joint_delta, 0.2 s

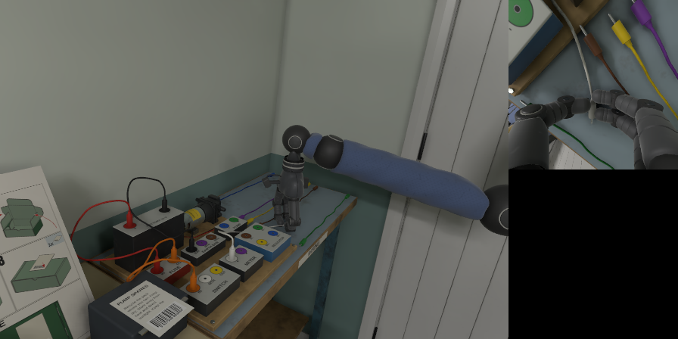R joints 15 1 12 89 -9 -104 65, 756 -356 823, 0 0 -100, 37 -93 0, 3, tips 0 -15 158, 15 7 160, -15 13 160. Torso joints 932. Base. Camera 742 553 1304, 13 -94 -33, -98 -16 8

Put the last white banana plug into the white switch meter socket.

R500500500499500501500497t500503499i500497498m500498499 B500500500
